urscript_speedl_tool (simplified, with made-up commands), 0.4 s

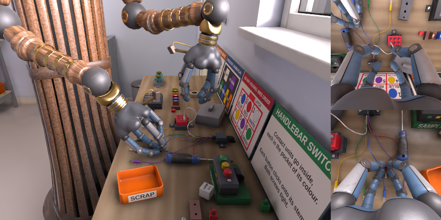R -27 432 638, 61 79 0, -56 43 -70, 15, tips 0 -17 179, 16 0 180, 0 17 179, -17 -1 179. L 98 307 770, -19 98 1, -67 -13 73, 51, tips 0 35 179, 35 0 179, 0 -35 179, -36 0 179. Base. Camera 1275, -1 43 90, 100 1 0

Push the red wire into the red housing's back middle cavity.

right: speedl(in_tool([-0.005, 0.004, 0.005, 0.00, 0.00, 0.00]), a=5)
right: rq_move(255)
right: set_thumb([0.000, 0.018, 0.002])
right: set_index([-0.015, 0.000, 0.001])
right: set_middle([0.001, -0.014, 0.003])
right: set_ring([0.015, -0.001, 0.003])
left: speedl(in_tool([0.000, 0.000, -0.001, 0.00, 0.00, 0.00]), a=5)
left: rq_move(188)
left: set_thumb([0.000, 0.000, 0.000])
left: set_index([0.000, 0.000, 0.000])
left: set_middle([0.000, 0.000, 0.000])
left: set_ring([0.000, 0.000, 0.000])
set_base([0.000, 0.000, 0.000])
